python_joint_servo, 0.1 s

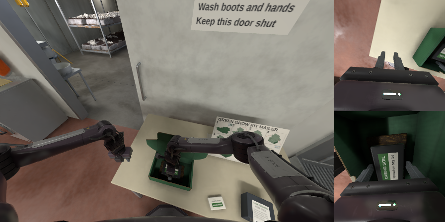R joints 60 15 -105 80 -61 -25 76, 378 -30 41, -1 0 -100, 97 -24 -1, 94. L joints 61 56 -88 103 -71 -21 133, 403 248 141, 0 0 -100, 0 -100 0, 24. Torso joints 905. Base. Head 0 45. Camera 138 2 819, 71 0 -71, 0 -100 0
right.servo_j([1.041, 0.266, -1.839, 1.396, -1.070, -0.429, 1.334])
right.gripper.move(0.094)
left.servo_j([1.062, 0.978, -1.544, 1.804, -1.230, -0.362, 2.327])
left.gripper.move(0.024)
torso.move(0.905)
base.move(0.000, 0.000, 0.000)
head.move(-0.002, 0.781)

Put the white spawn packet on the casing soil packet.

right.servo_j([1.056, 0.279, -1.825, 1.432, -1.099, -0.432, 1.357])
head.move(-0.001, 0.782)
